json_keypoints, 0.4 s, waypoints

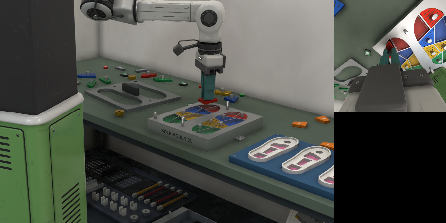R 568 -164 67, 0 0 -100, -80 -60 0, 10. Base. Camera -858 -570 531, 89 33 -33, 35 -94 1
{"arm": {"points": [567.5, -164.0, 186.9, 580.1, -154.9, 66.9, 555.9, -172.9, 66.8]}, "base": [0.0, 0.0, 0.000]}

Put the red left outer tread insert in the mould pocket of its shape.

{"arm": {"points": [567.3, -164.3, 177.6, 575.8, -158.2, 57.6, 559.7, -170.1, 57.5]}, "base": [0.3, 0.0, 0.000]}
